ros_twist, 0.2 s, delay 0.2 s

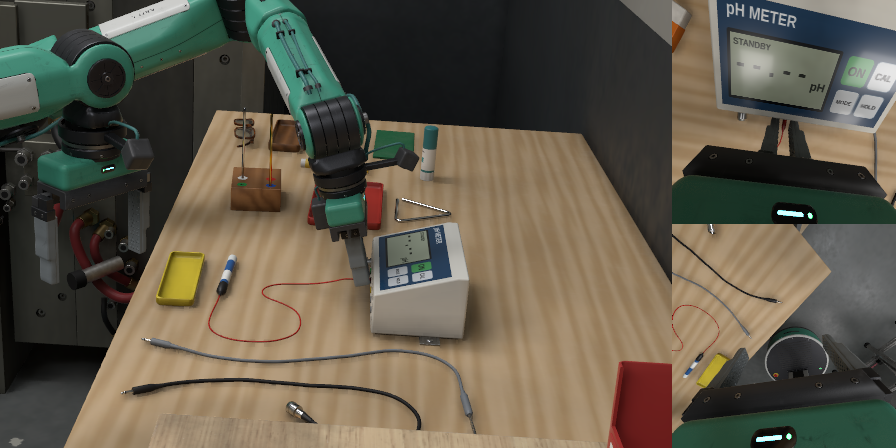R 572 13 158, 0 0 -100, 0 -100 0, 110. L 644 406 37, 20 15 -97, 61 -79 0, 15. Camera 1460 -709 659, -57 73 -37, 77 63 6

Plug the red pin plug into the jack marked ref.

right_twist: {linear: {x: 0.000, y: 0.000, z: 0.000}, angular: {x: 0.00, y: 0.00, z: 0.00}}
right_gripper: {position: 0.110}
left_twist: {linear: {x: -0.005, y: -0.003, z: 0.024}, angular: {x: 0.00, y: 0.00, z: 0.00}}
left_gripper: {position: 0.016}
